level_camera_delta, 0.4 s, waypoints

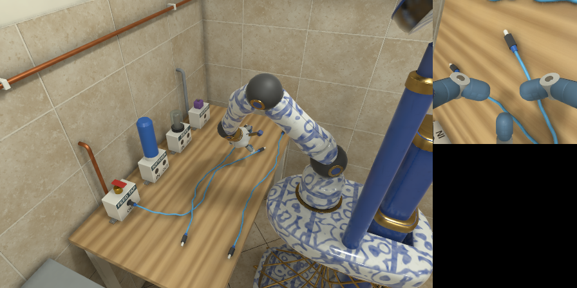R 112 799 1002, 37 73 57, -42 68 -60, 34, tips 0 -25 132, 22 12 132, -22 12 132. Camera 907, -2 63 78, 100 3 0

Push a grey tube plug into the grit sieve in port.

R558530547496521504499t500500500i500500500m500499500
